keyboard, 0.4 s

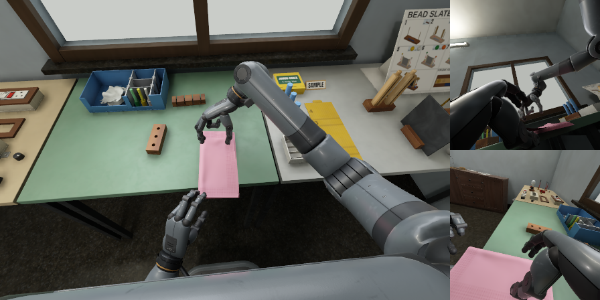R -32 517 396, -3 91 -42, -99 3 14, 64, tips 17 7 123, 27 86 125, 6 87 124, -13 40 66. L -65 553 190, 47 27 84, 9 93 -35, 64, tips 17 -7 124, 27 -87 125, 6 -87 124, -13 -40 67. Base. Camera 1363, 0 83 57, 100 0 0

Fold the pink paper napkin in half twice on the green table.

R> s15 k6 q6 l3 L> d5 f25 w2 i8 e7 j1 x1
